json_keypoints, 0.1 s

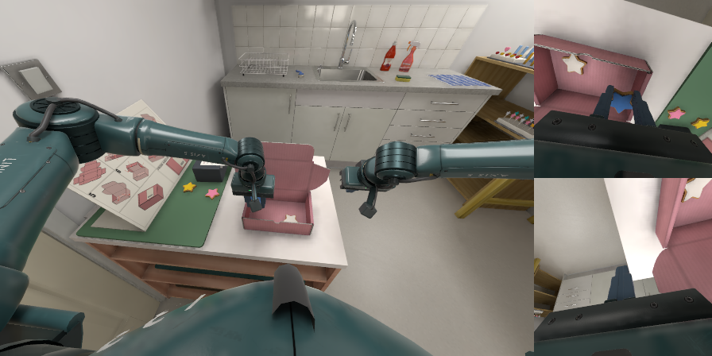R 497 -203 146, 50 0 -87, 0 100 -1, 0. L 455 76 94, 15 0 -99, 1 100 0, 33. Base. Head 6 43. Camera 111 8 532, 72 7 -69, 10 -100 0
{"right": {"points": [437.3, -202.4, 250.2, 497.2, -213.0, 146.3, 497.2, -193.0, 146.2]}, "left": {"points": [437.6, 76.6, 212.7, 455.5, 102.9, 94.0, 455.1, 50.0, 94.0]}, "base": [0.0, 0.0, 0.000], "head": [0.100, 0.758]}

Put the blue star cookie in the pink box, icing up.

{"right": {"points": [437.3, -202.1, 250.1, 497.2, -212.7, 146.2, 497.2, -192.7, 146.1]}, "left": {"points": [435.1, 57.3, 176.3, 448.8, 82.6, 56.9, 448.5, 30.8, 57.1]}, "base": [0.0, -0.2, 0.000]}
